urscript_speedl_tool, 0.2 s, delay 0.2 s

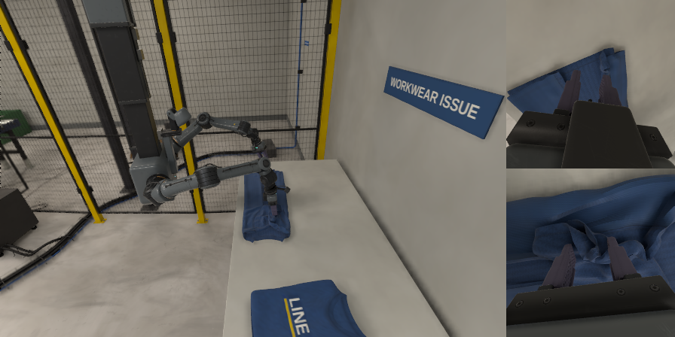R 78 865 1050, 14 99 0, -1 0 -100, 49. L 44 797 1543, 37 93 0, 84 -34 -43, 31. Base. Camera 1713, -2 49 87, 100 5 0

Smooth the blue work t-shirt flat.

speedl(in_tool([-0.002, -0.004, 0.002, 0.00, -0.01, 0.00]), a=5) # right
rq_move(131) # right
speedl(in_tool([0.000, 0.000, 0.000, 0.00, 0.00, 0.00]), a=5) # left
rq_move(172) # left
set_base([0.000, 0.000, 0.00])
